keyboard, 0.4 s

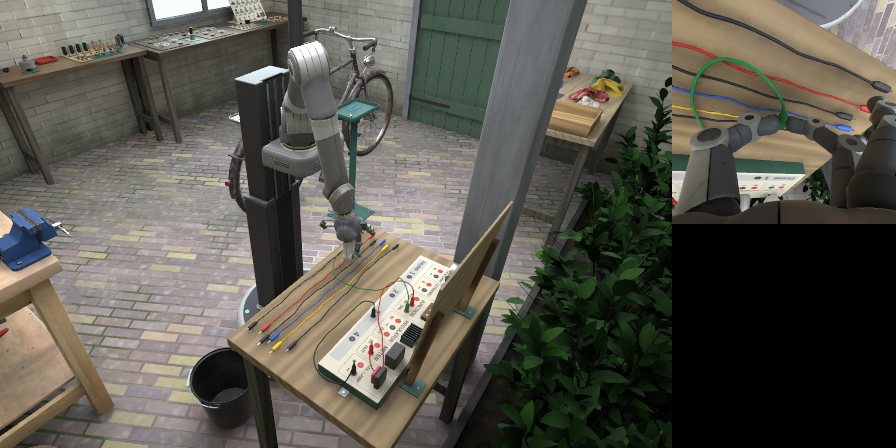R 82 998 1191, 24 97 7, 30 -14 94, 5, tips 0 -17 158, 30 111 166, 0 12 160, -30 111 168. Base. Camera 1039, 0 59 81, 100 -1 0

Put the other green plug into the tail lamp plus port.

> a15 r18 w4 x5 index 0 -6 4 ring 0 -10 6
